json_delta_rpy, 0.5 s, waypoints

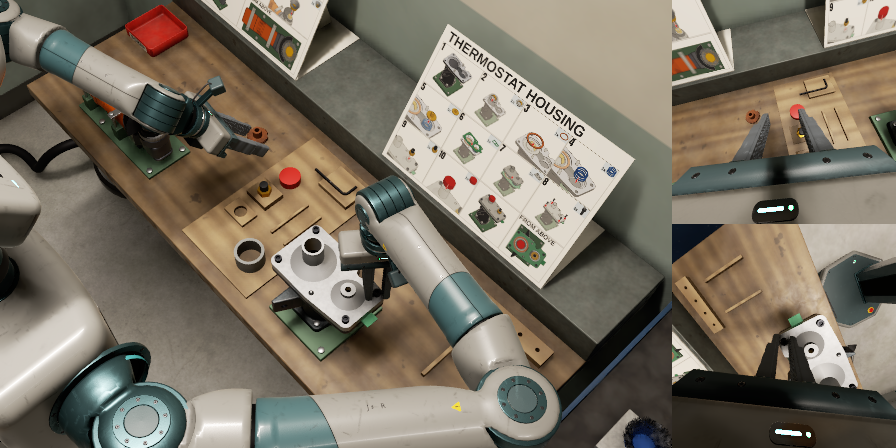R 524 -188 1031, 0 0 -100, -78 63 0, 18. L 606 230 990, 62 -10 -78, -16 -99 1, 54. Base. Camera 32 -588 2234, 38 38 -84, 71 -70 0

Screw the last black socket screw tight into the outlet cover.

{"right": {"position": {"x": -0.2, "y": 0.1, "z": 0.0}, "rotation": {"roll": -0.1, "pitch": 0.1, "yaw": -45.8}, "grip": 0.00}, "left": {"position": {"x": 0.0, "y": 0.4, "z": -0.5}, "rotation": {"roll": 0.1, "pitch": -0.1, "yaw": -0.1}}, "base": {"forward": 0.1, "left": 0.2, "turn_left": 0.0}}
